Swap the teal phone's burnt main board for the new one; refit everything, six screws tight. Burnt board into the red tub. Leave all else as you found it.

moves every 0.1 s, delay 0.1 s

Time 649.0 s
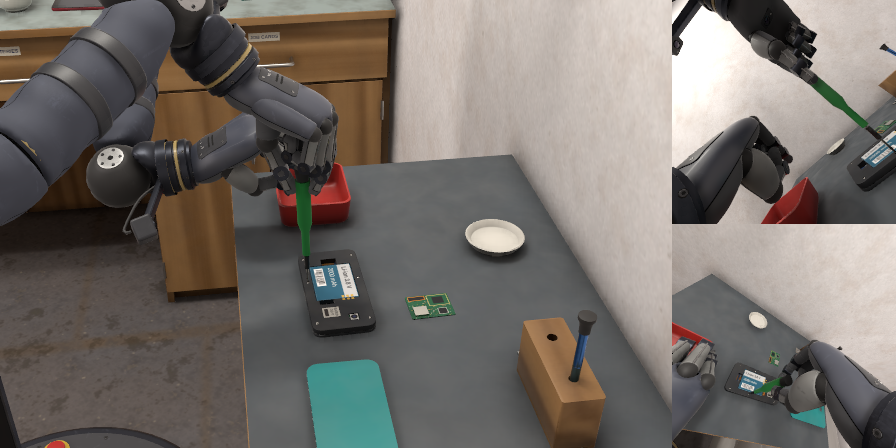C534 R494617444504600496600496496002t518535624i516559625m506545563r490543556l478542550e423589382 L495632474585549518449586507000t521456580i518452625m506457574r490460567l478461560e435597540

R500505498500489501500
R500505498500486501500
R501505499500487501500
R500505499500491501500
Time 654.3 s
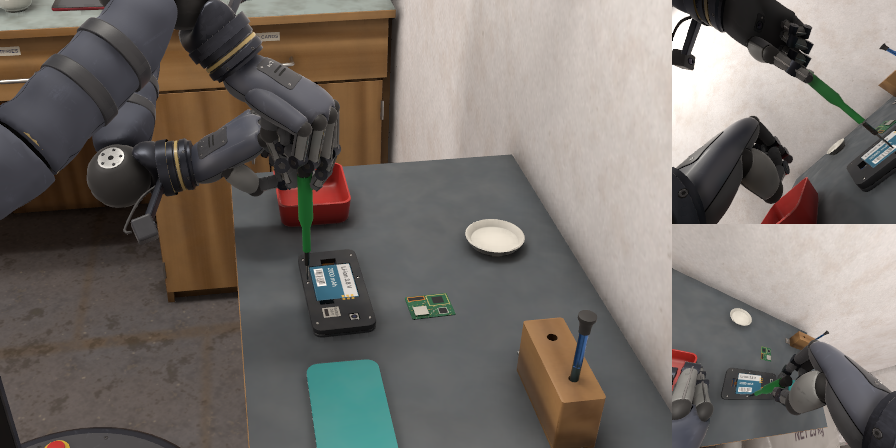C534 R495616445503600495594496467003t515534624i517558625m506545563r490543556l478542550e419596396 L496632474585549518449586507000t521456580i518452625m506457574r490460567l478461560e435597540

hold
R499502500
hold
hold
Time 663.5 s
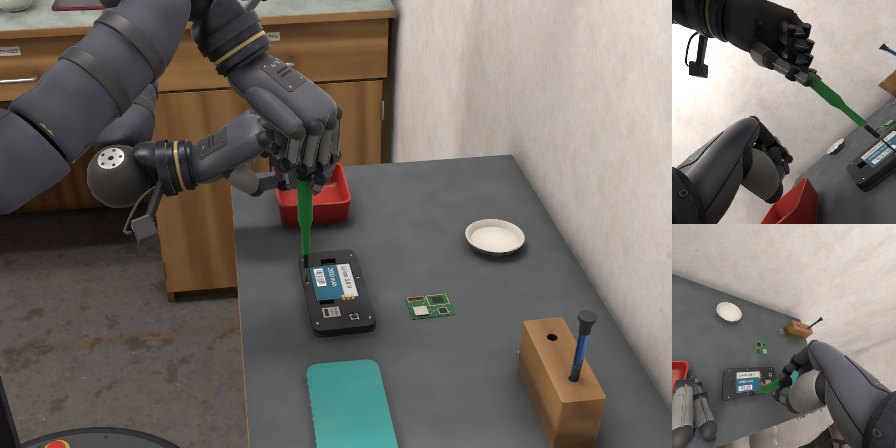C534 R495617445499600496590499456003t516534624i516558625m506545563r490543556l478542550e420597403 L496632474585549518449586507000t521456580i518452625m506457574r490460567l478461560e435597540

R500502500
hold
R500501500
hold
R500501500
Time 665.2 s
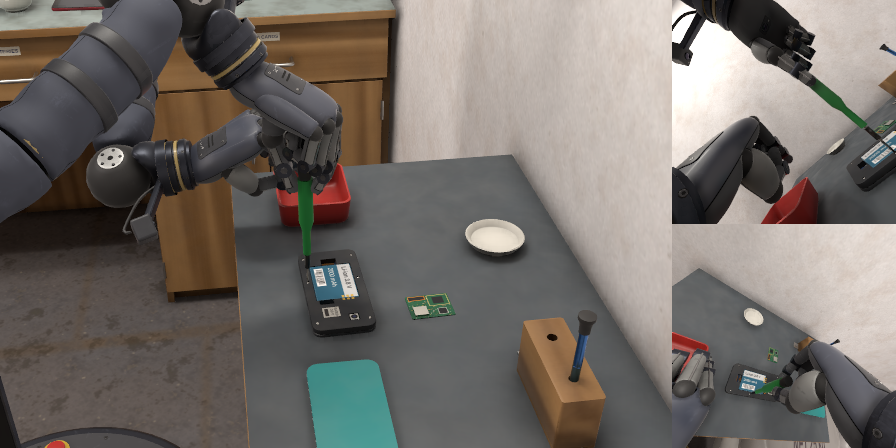C534 R495617445501600496600499493002t516534624i516558625m506545563r490543556l478542550e420594393 L495632474585549518449586507000t521456580i518452625m506457574r490460567l478461560e435597540

R500503500500466500500
R500503500501466501500
R500503500501466501500
R500503499500467500500
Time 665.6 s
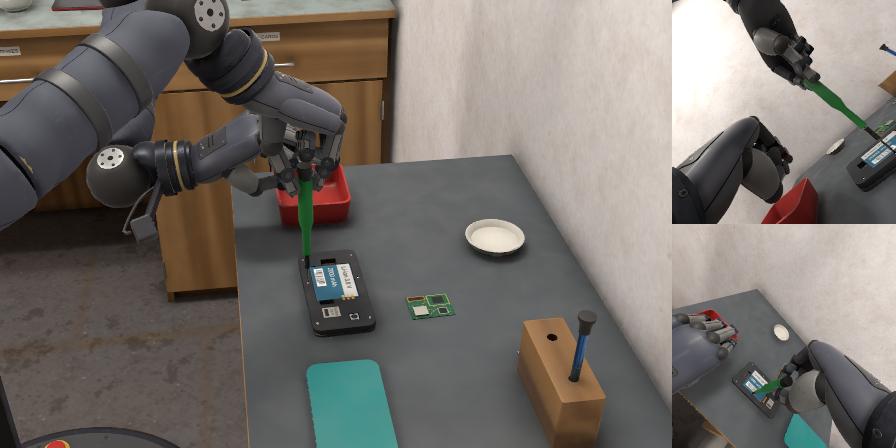C534 R495617445503600497588499547002t516534624i516558625m506545563r490543556l478542550e424583373 L495632474585549518449586507000t521456580i518452625m506457574r490460567l478461560e435597540

R500503499500473500500
R500503499501480500500
R500503499501489501500
R500503500500496501500
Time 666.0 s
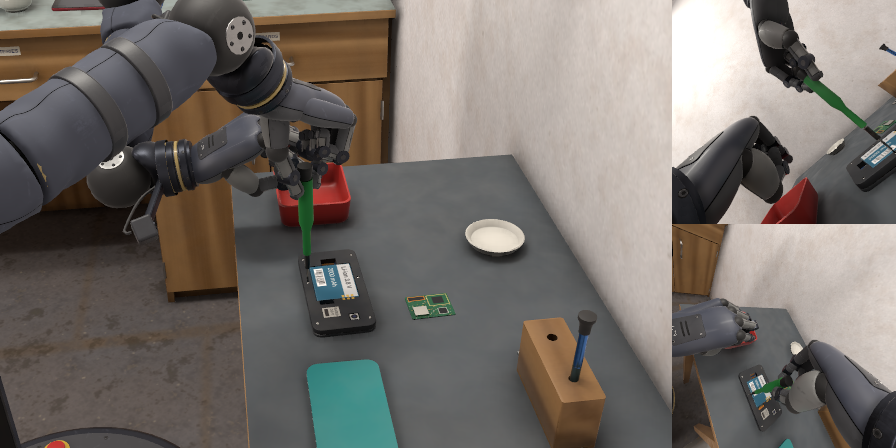C534 R495617445504600498571499571002t516534624i516558625m506545563r490543556l478542550e427577367 L495632474585549518449586507000t521456580i518452625m506457574r490460567l478461560e435597540

R500503500
hold
R500503499500499500500
R500503499500493500500
R500503499500485500500
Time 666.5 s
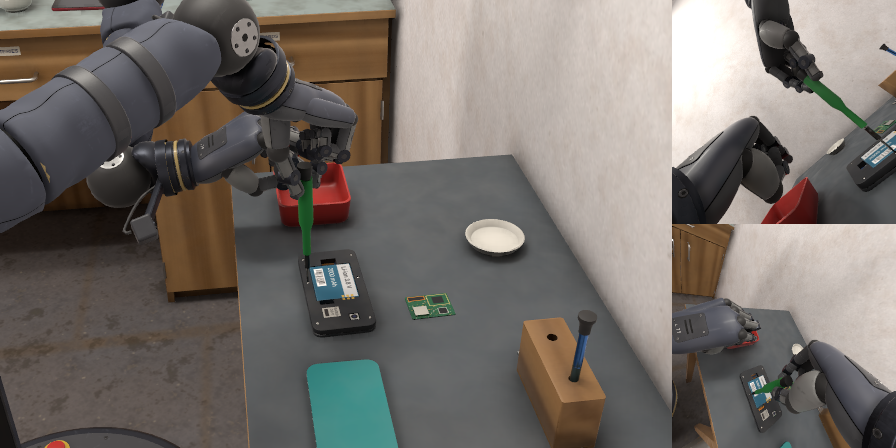C534 R495617445504600498570499572002t516534624i516558625m506545563r490543556l478542550e428577366 L495632474585549518449586507000t521456580i518452625m506457574r490460567l478461560e435597540

R500503499500477500500
R500503500500470500500
R500503499499466500500
R500503499500466501500
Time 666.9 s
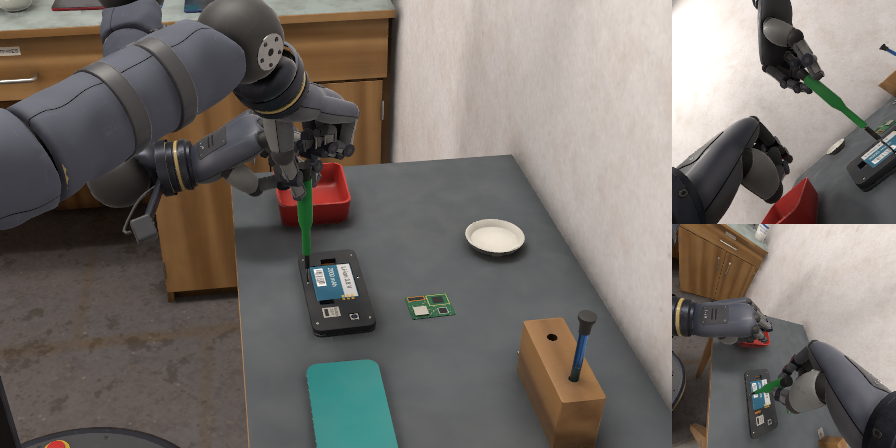C534 R495617446505600499539499592002t516534624i516558625m506545563r490543556l478542550e435570363 L495632474585549518449586507000t521456580i518452625m506457574r490460567l478461560e435597540

R500503500500466501500
R500503500500466500500
R500503500500465500500
R500503500500466501500
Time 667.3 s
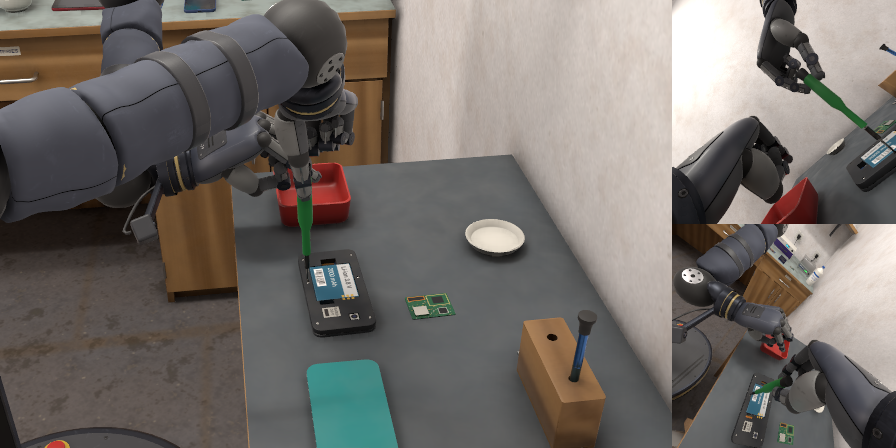C534 R495617446504600501490499599002t516534624i516558625m506545563r490543556l478542550e445567366 L495632474585549518449586507000t521456580i518452625m506457574r490460567l478461560e435597540

R500503500500473501500
R500503500500480500500
R499503499500489500500
hold
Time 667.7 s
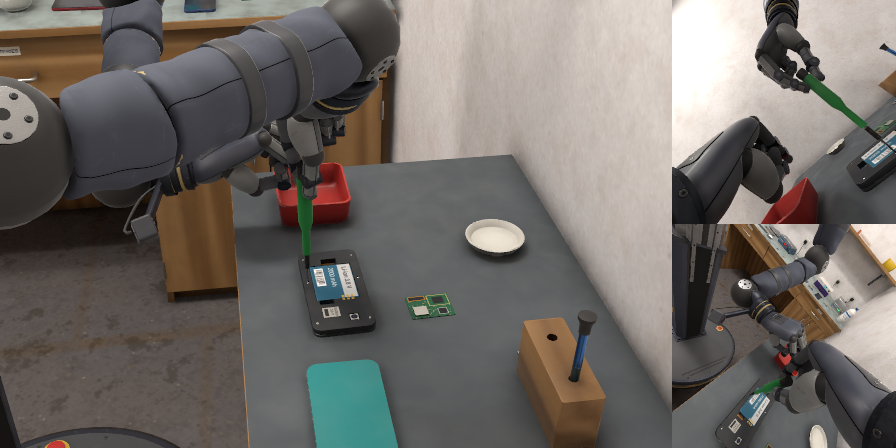C534 R495617446503600503456499590002t516534624i516558625m506545563r490543556l478542550e451566371 L496632474585549518449586507000t521456580i518452625m506457574r490460567l478461560e435597540

hold
R500503500
R501503500500498500500
R501503500500493500500
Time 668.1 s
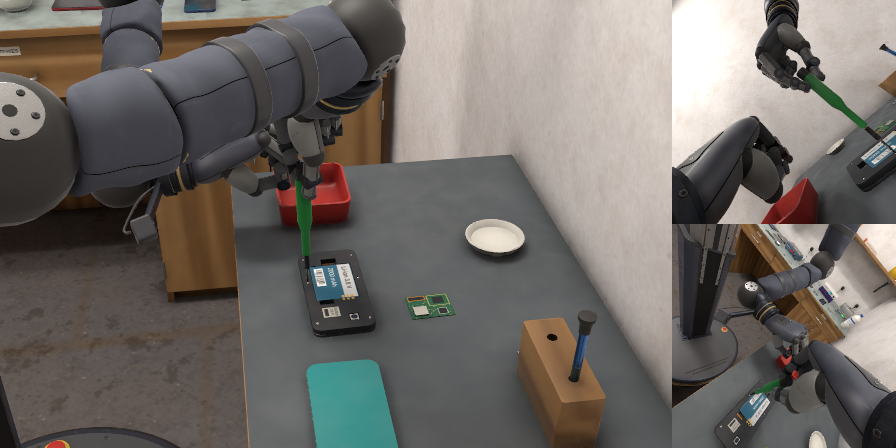C534 R495617446503600503455499589002t516534624i516558625m506545563r490543556l478542550e451566371 L495632474585549518449586507000t521456580i518452625m506457574r490460567l478461560e435597540

R500503500499486500500
R499503500499476500500
R500503500500469500500
R501503500500467500500
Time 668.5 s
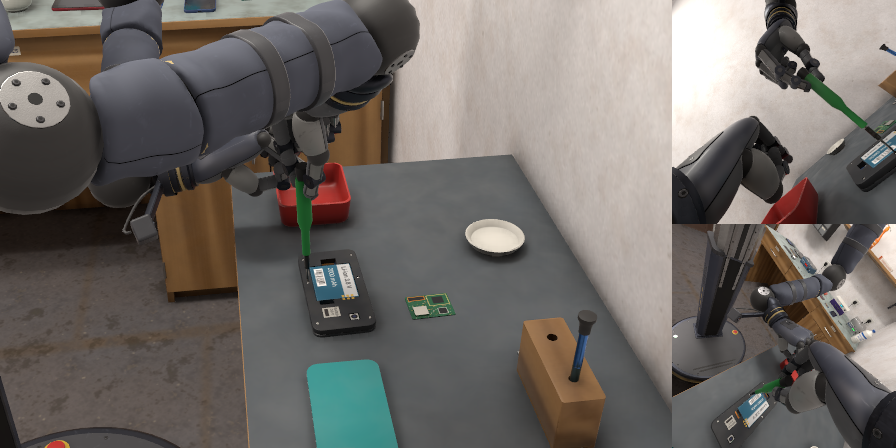C534 R495617446503600503438499578002t516534624i516558625m506545563r490543556l478542550e455565374 L495632474585549518449586507000t521456580i518452625m506457574r490460567l478461560e435597540

R501503499499466500500
R500503499499466500500
R499503499500466500500
R500503500500465500500e520487520
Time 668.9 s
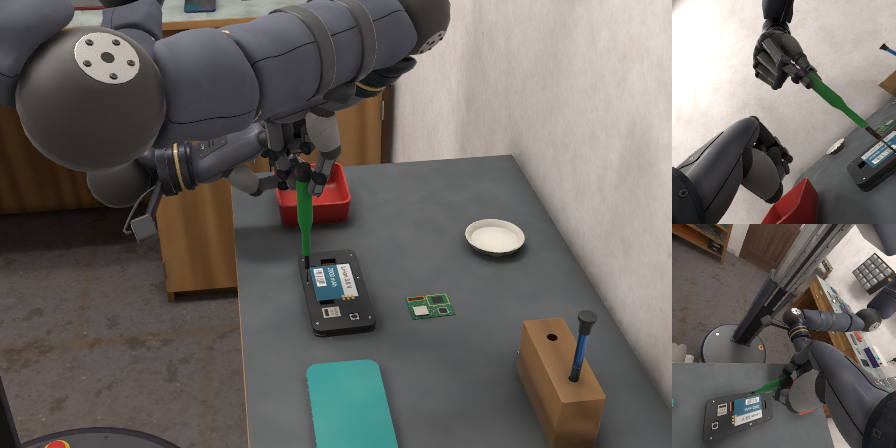C534 R495617446501600504408499540002t516534624i516558625m506545563r490543556l478542550e464563383 L495632474585549518449586507000t521456580i518452625m506457574r490460567l478461560e435597540

R500503500499466500500e523478517
R501503500499473500500e520477514
R501503499500480501500e514483510
R500503499500489501500
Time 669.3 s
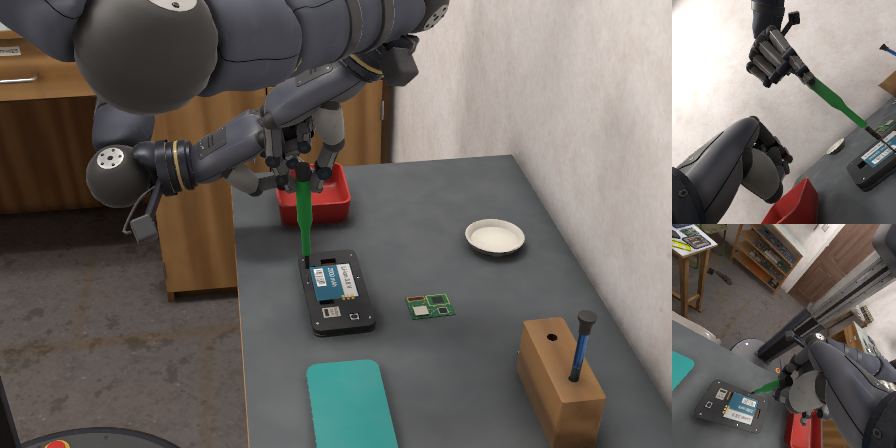C534 R494617446500600504400500494002t516534624i516558625m506545563r490543556l478542550e472556390 L495632474585549518449586507000t521456580i518452625m506457574r490460567l478461560e435597540

hold
R500503499
hold
hold
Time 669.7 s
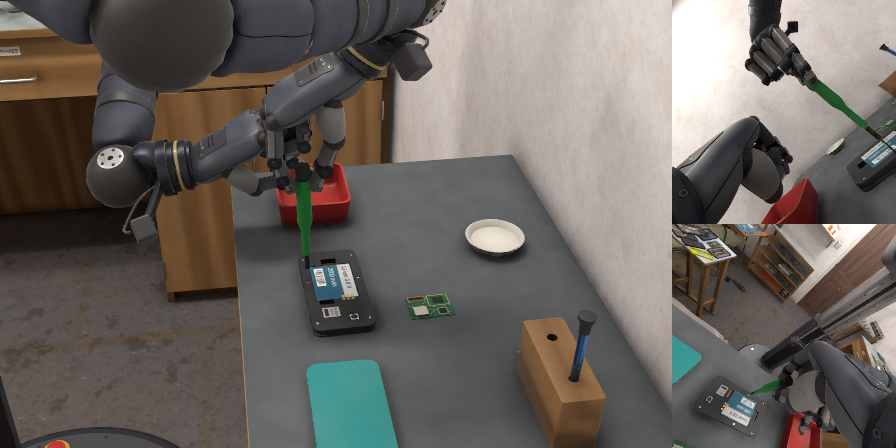C534 R494617446498600504401499485002t516534624i516558625m506545563r490543556l478542550e474553391 L495632474585549518449586507000t521456580i518452625m506457574r490460567l478461560e435597540

R500502500e502496500
R500500500e503493499
R500498499e503492499
R501496500500502500500e502493498
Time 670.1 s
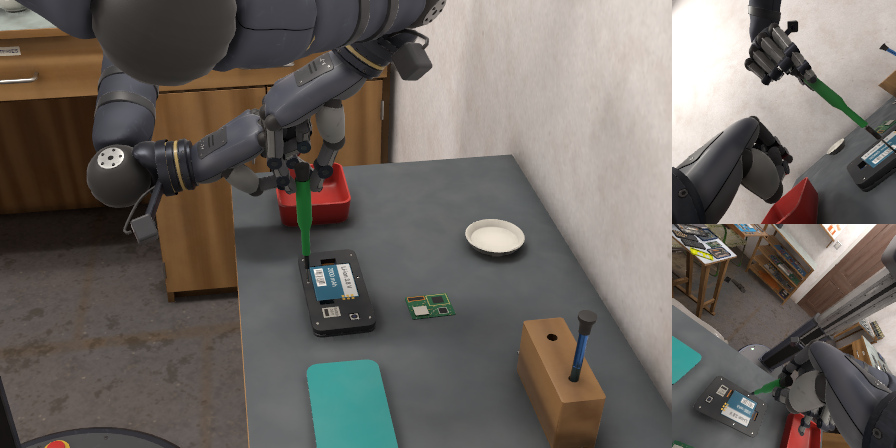C534 R494617446498600504401499485002t516534624i516558625m506545563r490543556l478542550e475552391 L496632474585549518449586507000t521456580i518452625m506457574r490460567l478461560e435597540

R500497500500511500500e499497493
R500498500500524500500
R500499500500539500500
R500500500500550500500
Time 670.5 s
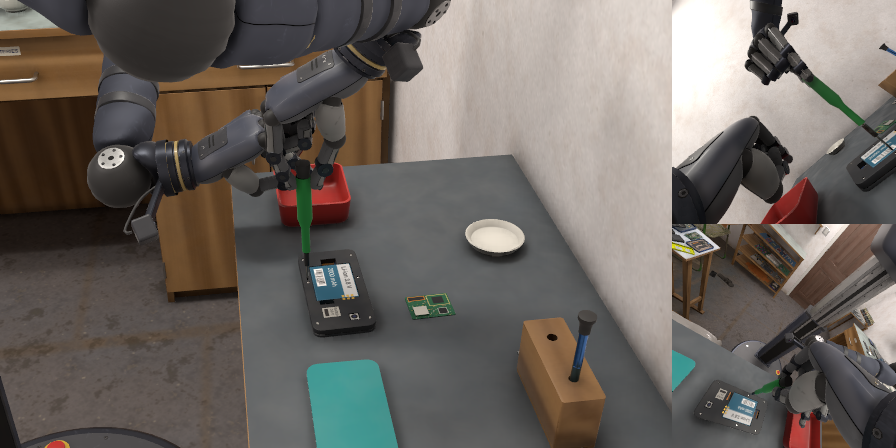C534 R495616446499600504400499510002t516534624i516558625m506545563r490543556l478542550e472552385 L496632474585549518449586507000t521456580i518452625m506457574r490460567l478461560e435597541

R500500499500555500500
R500500499500556500500
R500500500500556499500
R500500501500556499500
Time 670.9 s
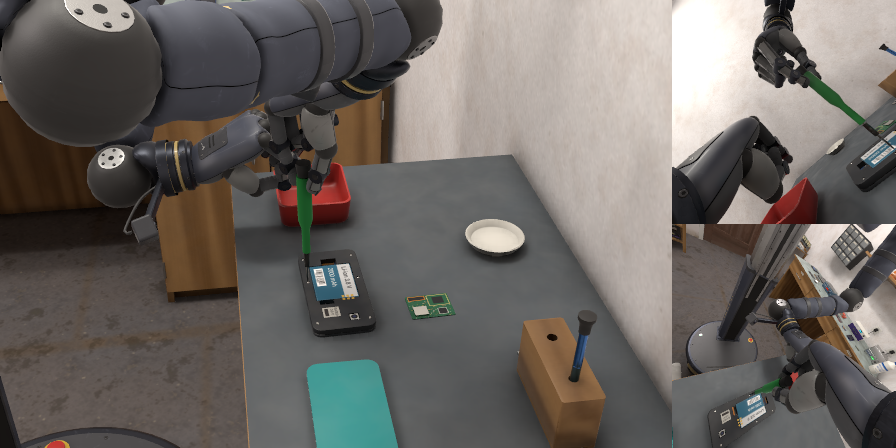C534 R495616445501600503430499572002t516534624i516558625m506545563r490543556l478542550e462555373 L496632474585549518449586507000t521456580i518452625m506457574r490460567l478461560e435597541

R500499501501553499500
R500499500501549499500
R500500501501547500500e469511485
R500500502501546500500e463529496
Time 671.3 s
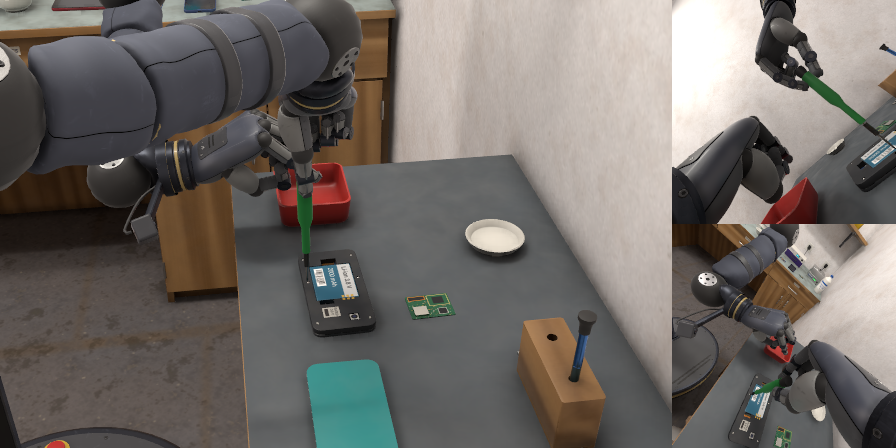C534 R495616445503600500501500600002t516534624i516558625m506545563r490543556l478542550e448555360 L496632474585549518449586507000t521456580i518452625m506457574r490460567l478461560e435597541

R500500502500547499500e457546509
R500500500499552499500e457552521
R500500499499556500500
R501500499499557499500
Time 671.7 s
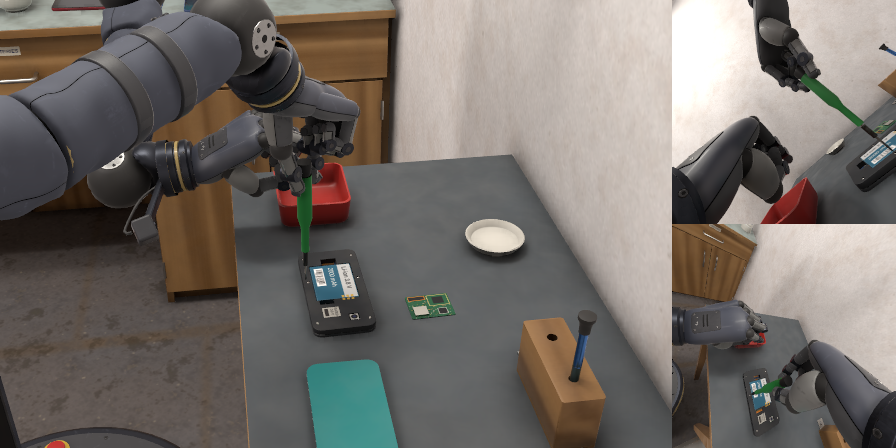C534 R495616446503600498566500575002t516534624i516558625m506545563r490543556l478542550e432572363 L496632474585549518449586507000t521456580i518452625m506457574r490460567l478461560e435597540

R501500499499557499500
R501500500499557499500
R500500500499554500500
R499499500499544500500
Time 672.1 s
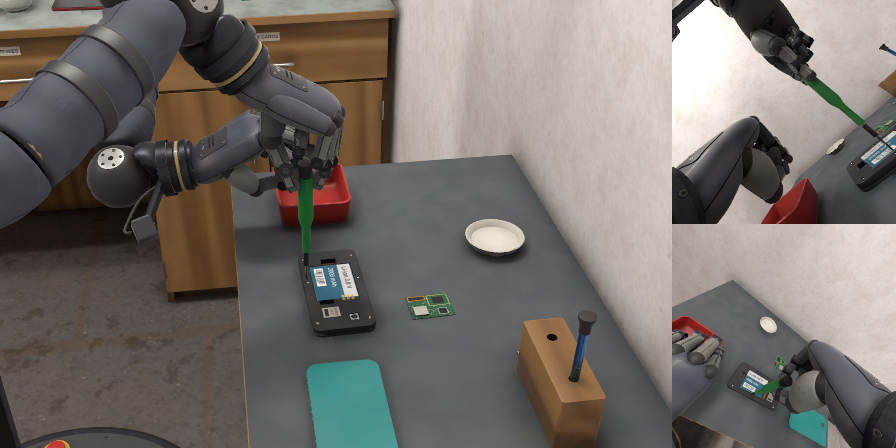C534 R495616445501600497600499502002t516534624i516558625m506545563r490543556l478542550e424589382 L496632474585549518449586507000t521456580i518452625m506457574r490460567l478461560e435597540

R498500501499530500500
R499501500499515501500
R500501500499505501500
R500501499
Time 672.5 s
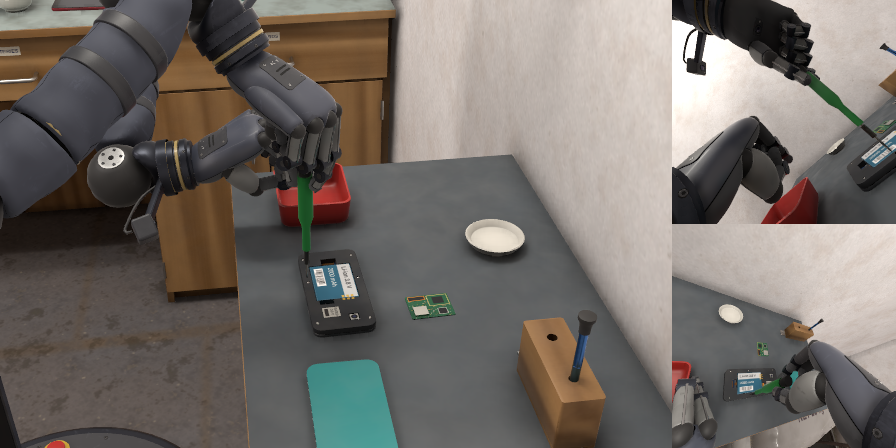C534 R495616445500600497590499456002t516534624i516558625m506545563r490543556l478542550e424595398 L496632474585549518449586507000t521456580i518452625m506457574r490460567l478461560e435597540

hold
hold
R500500501
hold
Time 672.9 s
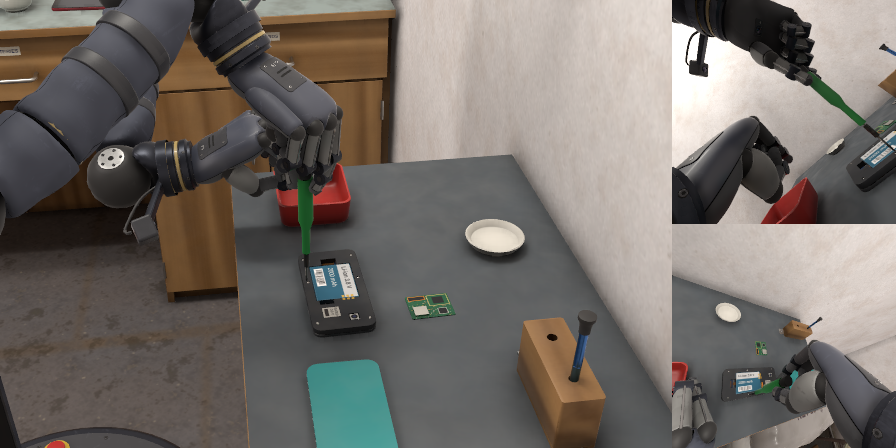C534 R495616445499600496590499456002t516534624i516558625m506545563r490543556l478542550e424595398 L496632474585549518449586507000t521456580i518452625m506457574r490460567l478461560e435597540

hold
hold
R501501500
R501502500
R500502500
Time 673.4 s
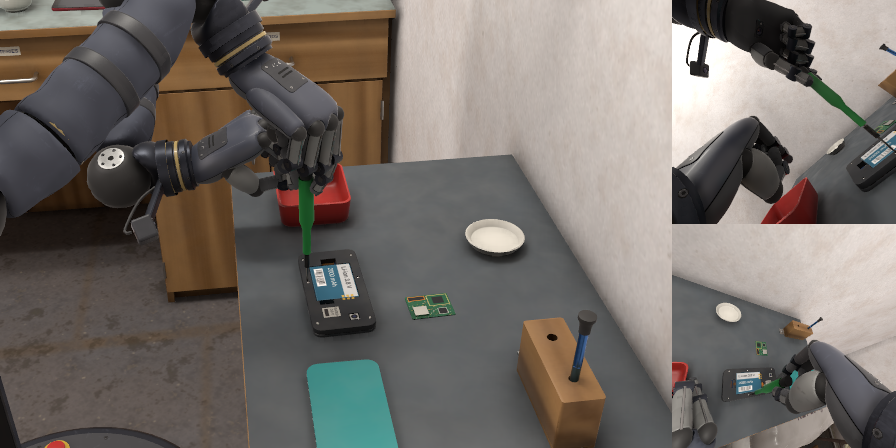C534 R495617445499600496590499456002t516534624i516558625m506545563r490543556l478542550e424595399 L496632474585549518449586507000t521456580i518452625m506457574r490460567l478461560e435597540

R499502500
hold
hold
hold
R500499500
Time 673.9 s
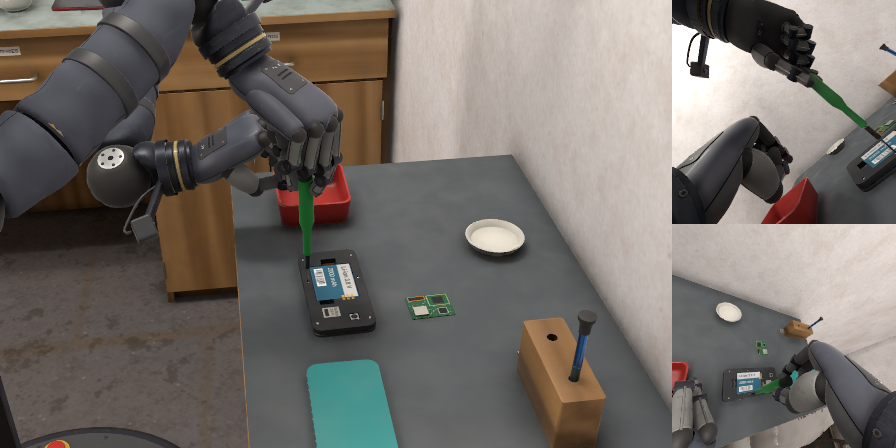C534 R495617445499600496590499456002t516534624i516558625m506545563r490543556l478542550e424595399 L495632474585549518449586507000t521456580i518452625m506457574r490460567l478461560e435597540

R500497500
hold
R501500500
R500502500
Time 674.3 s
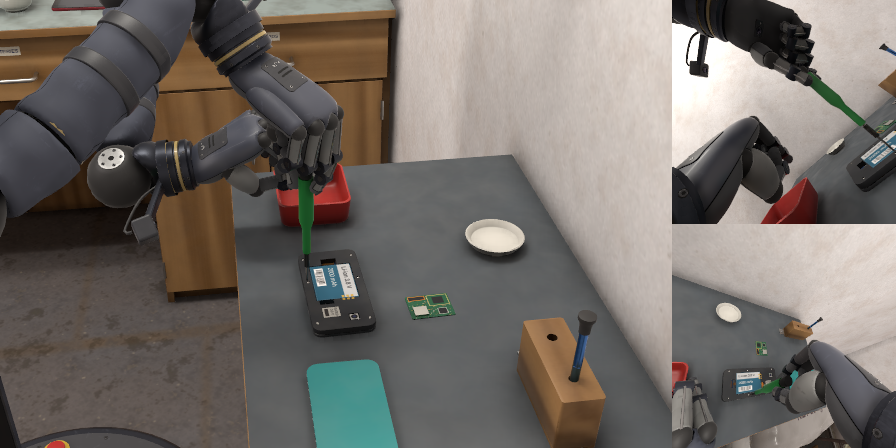C534 R495617445499600496590499456002t516534624i516558625m506545563r490543556l478542550e424595399 L496632474585549518449586507000t521456580i518452625m506457574r490460567l478461560e435597540

R500502500
R500502500
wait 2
R500499500
R500497500
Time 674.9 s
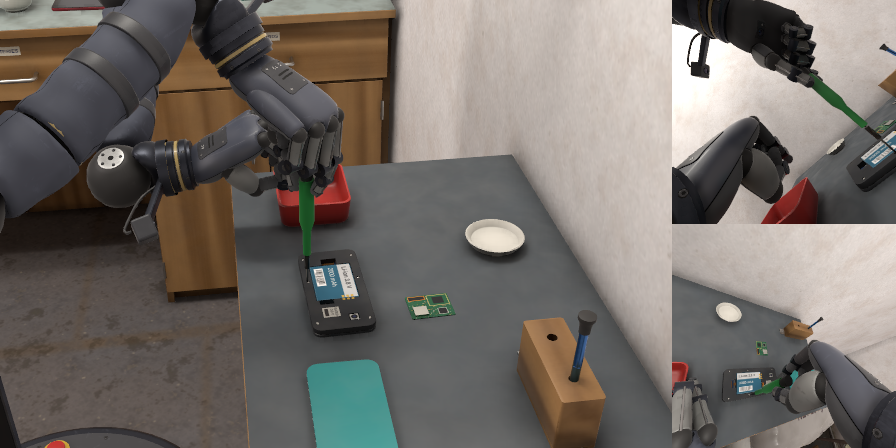C534 R495617445499600496590499456002t516534624i516558625m506545563r490543556l478542550e424595399 L495632474585549518449586507000t521456580i518452625m506457574r490460567l478461560e435597540

R500498500e503499498
R500500500
R500502500
R500502501
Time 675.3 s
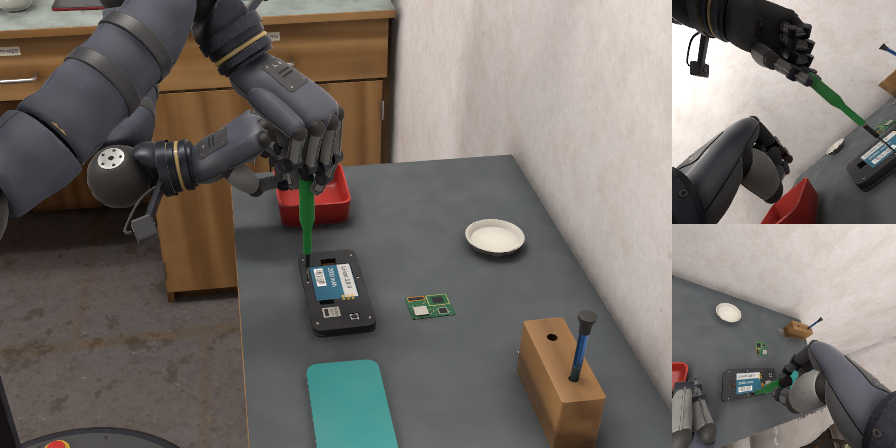C534 R495617445499600496590499456002t516534624i516558625m506545563r490543556l478542550e425595398 L496632474585549518449586507000t521456580i518452625m506457574r490460567l478461560e435597540

hold
R500501500
hold
hold
hold
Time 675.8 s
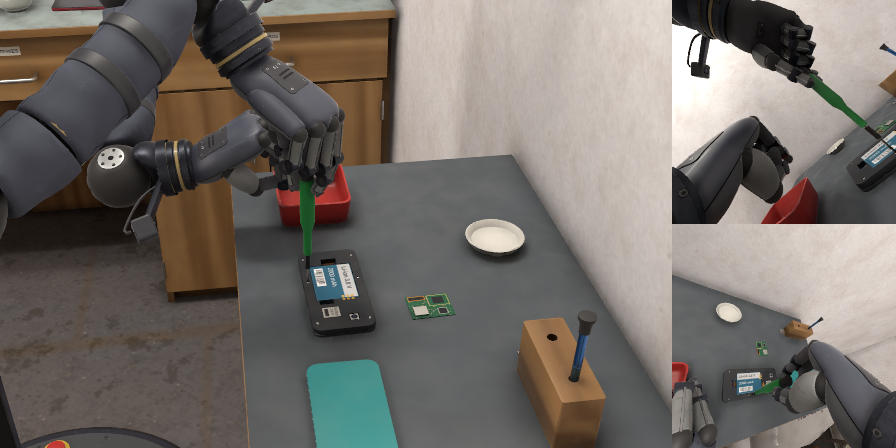C534 R495617445499600496590499456002t516534624i516558625m506545563r490543556l478542550e425595398 L496632474585549518449586507000t521456580i518452625m506457574r490460567l478461560e435597540

R499499500
R500497500
R500498500t502524490i504480491
R500500501
R500502501
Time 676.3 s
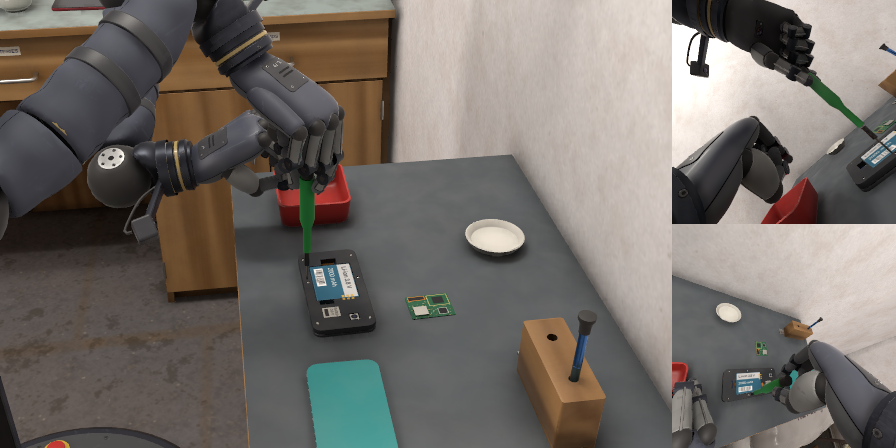C534 R495617445499600496590499456002t515535624i521559625m506545563r490543556l478542550e425595398 L496632474585549518449586507000t521456580i518452625m506457574r490460567l478461560e435597540

R500502500
Rt510520492i495480491
R500501500t512519492i495479490
hold
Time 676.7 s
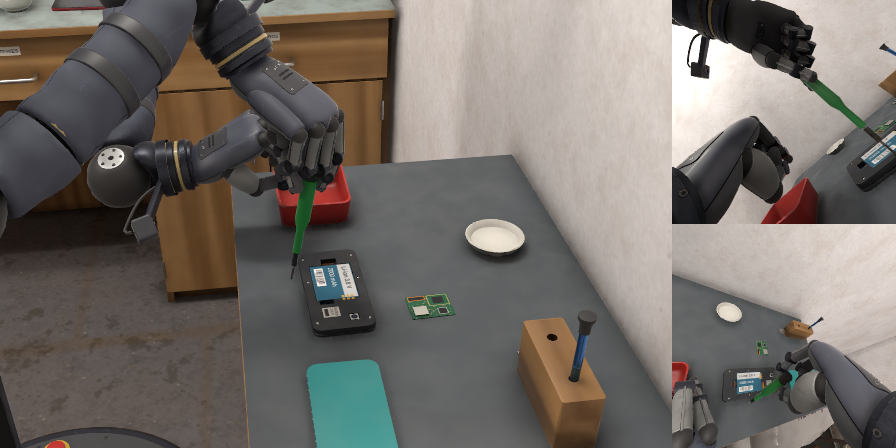C534 R495617445499600496590499456000t510539622i526557625m506545563r490543556l478542550e424595398 L496632474585549518449586507000t521456580i518452625m506457574r490460567l478461560e435597540

Rt514519492i494478489
Ri503480491
hold
Rt501523491i503481492
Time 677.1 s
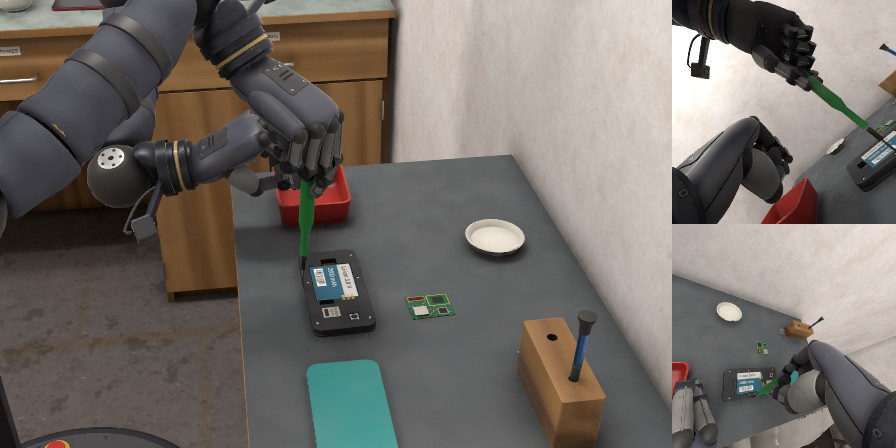C534 R495617445499600496590499456002t522535624i516559625m506545563r490543556l478542550e424595398 L496632474585549518449586507000t521456580i518452625m506457574r490460567l478461560e435597540

R500497500
R501495500t497521492i504480492
R503497500
R505499500
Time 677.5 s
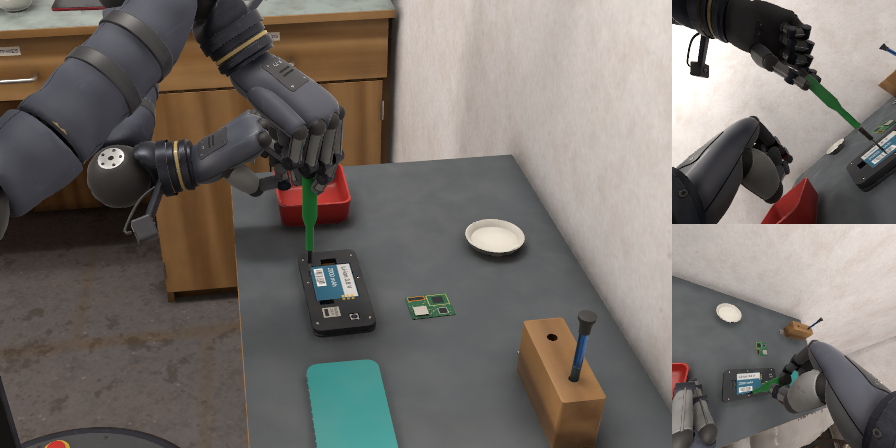C534 R496616445499600496590499456002t521535624i518559625m506545563r490543556l478542550e425595399 L496632474585549518449586507000t521456580i518452625m506457574r490460567l478461560e435597540

R504500500i502478491
R502501500
R500501500
Rt505521491i496477489
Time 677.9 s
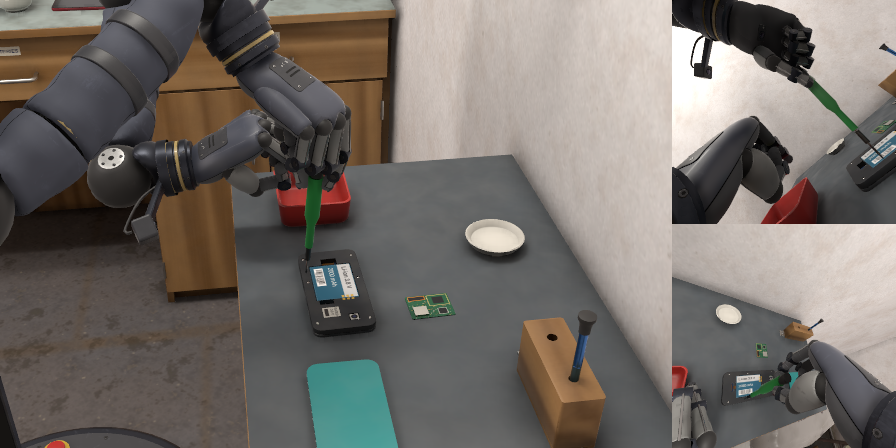C534 R497617445499600496590499456001t515536624i525558626m506545563r490543556l478542550e426595399 L496632474585549518449586507000t521456580i518452625m506457574r490460567l478461560e435597540

hold
Rt509521492
R501500499t509523491i502479491
R503501496t505523491i503480492
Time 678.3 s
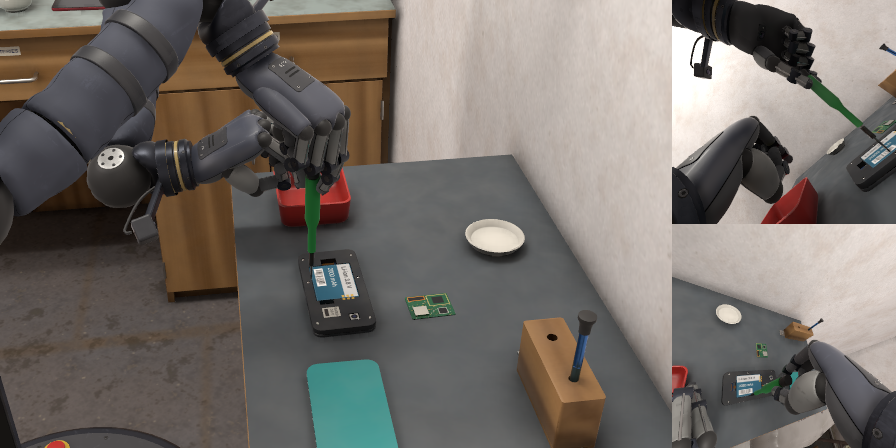C534 R497617445499600496590499456002t519534624i516558625m506545563r490543556l478542550e426595399 L496632474585549518449586507000t521456580i518452625m506457574r490460567l478461560e435597540

R506501492
R505501493t502523491i496477489
R502502497i504479491
R500502500
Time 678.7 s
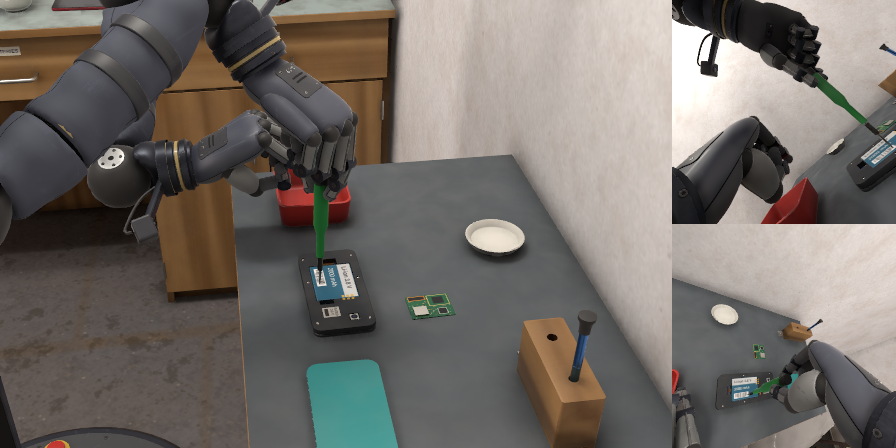C534 R499617442499600496590499456002t521535624i516559625m506545563r490543556l478542550e426594397 L496632474585549518449586507000t521456580i518452625m506457574r490460567l478461560e435597540

R499502501
Rt500522491i499477489
hold
hold
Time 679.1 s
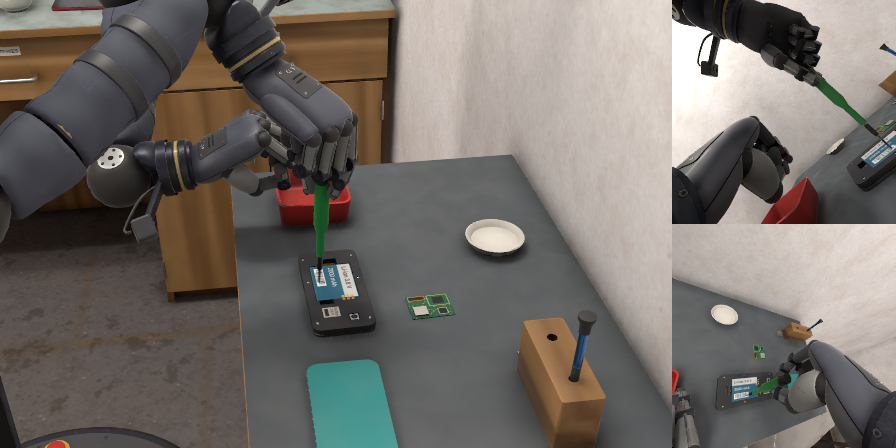C534 R499617443499600496590499456002t518535624i518559625m506545563r490543556l478542550e426594397 L495632474585549518449586507000t521456580i518452625m506457574r490460567l478461560e435597540

R499501500i504479491
R499499500
R500498500
R500497500
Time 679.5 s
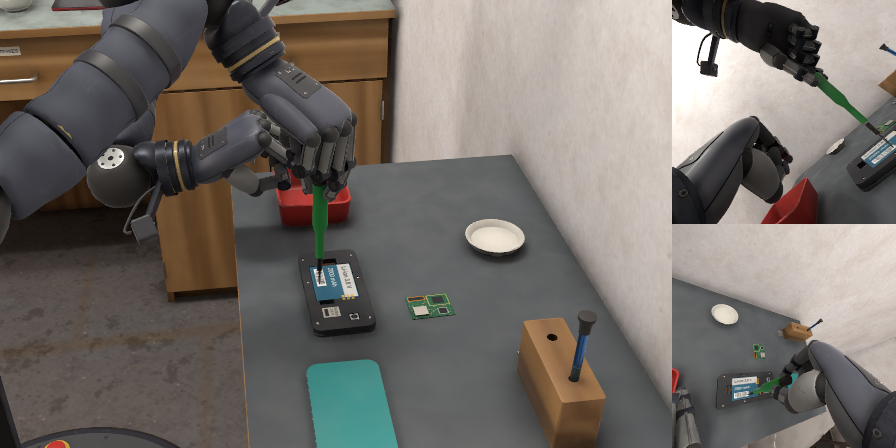C534 R498617443499600496590499456002t519535624i516559625m506545563r490543556l478542550e426594397 L496632474585549518449586507000t521456580i518452625m506457574r490460567l478461560e435597540

hold
hold
Rt500521491
hold
R499499501
